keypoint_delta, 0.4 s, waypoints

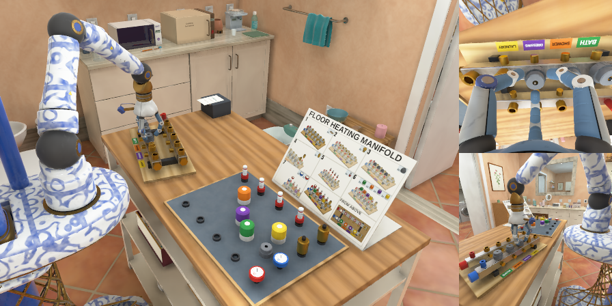R -317 693 1277, -1 100 1, 22 -1 98, 44, tips 0 -30 147, 26 15 146, -26 14 146. Base. Camera 801, 1 52 85, 100 -1 0

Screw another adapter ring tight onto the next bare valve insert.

R499502500552501516451500483t500504500i497498500m503499500 B500500500
